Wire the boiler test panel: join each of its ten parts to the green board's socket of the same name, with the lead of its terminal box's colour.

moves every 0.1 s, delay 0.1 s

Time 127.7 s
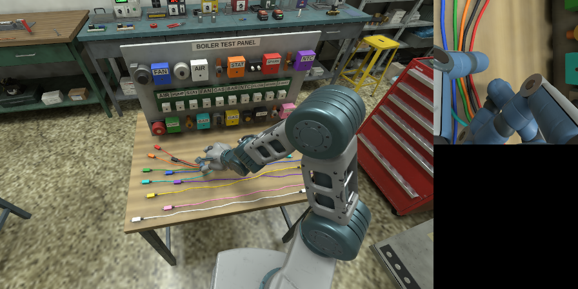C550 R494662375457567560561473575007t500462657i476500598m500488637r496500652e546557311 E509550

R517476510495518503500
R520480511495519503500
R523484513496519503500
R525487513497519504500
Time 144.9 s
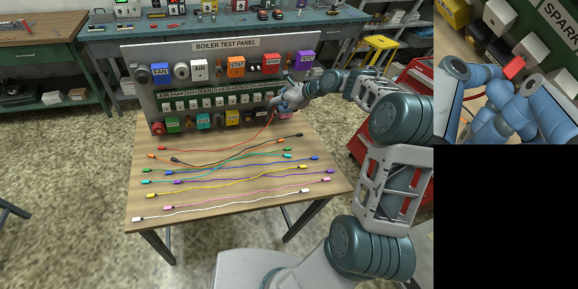C550 R564630418458573554590524536000t500481657i477500598m500486634r499500651e589562316 E509550

hold
hold
R499498502r504500496
Rr507500494
Rr510500492
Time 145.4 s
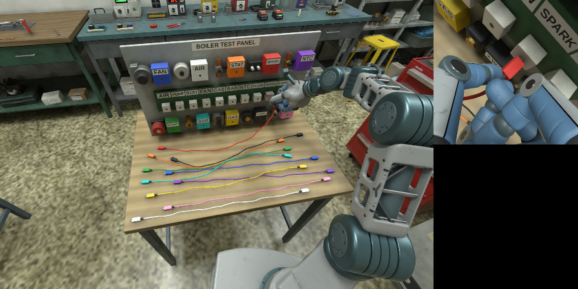C550 R564628418459574554590524536000t500481657i477500598m500486634r499500651e589561316 E509550

R499498501r513500489
R498496503r516500487
R498495504
R497494506
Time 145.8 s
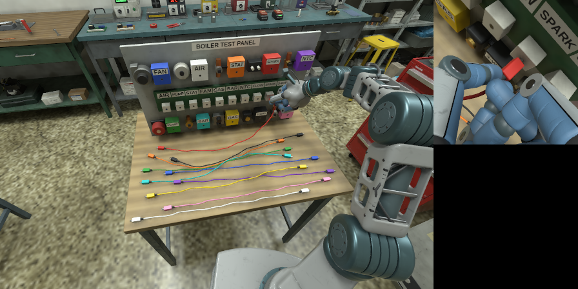C550 R564628418458574553590524536000t500481657i477500598m500486635r498500650e589561316 E509550

R496494507
hold
hold
hold
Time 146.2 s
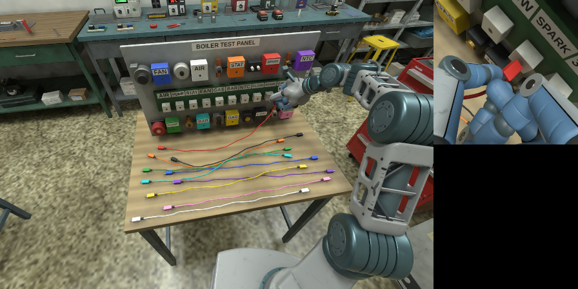C550 R563626418458574553590524536000t500482656i477500598m500487635r497500651e588561317 E509550

hold
R497498508
R496498510
R495498511
R495499512
